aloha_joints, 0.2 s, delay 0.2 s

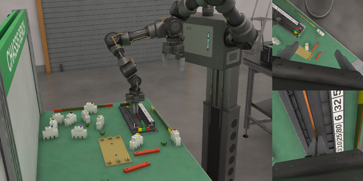R joints 78 40 -123 116 -54 -26 95, 373 -282 51, 1 1 -100, -91 42 0, 5. L joints 133 9 -109 124 -56 28 -153, 383 61 416, 0 0 -100, 0 100 0, 110. Torso joints 918. Base. Camera 1507 1192 895, -57 -74 -35, -78 63 -4
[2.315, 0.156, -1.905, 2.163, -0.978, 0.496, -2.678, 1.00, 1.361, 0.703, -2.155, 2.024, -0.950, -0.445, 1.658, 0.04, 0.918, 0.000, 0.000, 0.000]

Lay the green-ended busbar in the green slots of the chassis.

[2.315, 0.152, -1.903, 2.162, -0.978, 0.497, -2.675, 1.00, 1.339, 0.701, -2.159, 2.003, -0.943, -0.456, 1.643, 0.00, 0.918, 0.000, 0.000, 0.000]
